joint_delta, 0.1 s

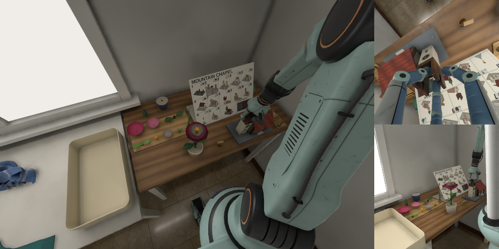R joints 37 21 121 24 28 -93, 352 -242 170, 16 3 -99, 81 57 14, 25, tips 0 -20 146, 18 10 146, -17 10 146. Torso joints 286. Base. Camera 38 189 763, 52 -17 -84, -31 -95 0

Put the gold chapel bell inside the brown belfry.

R504473501483524516501t500500500i500500500m500500500 B500500500
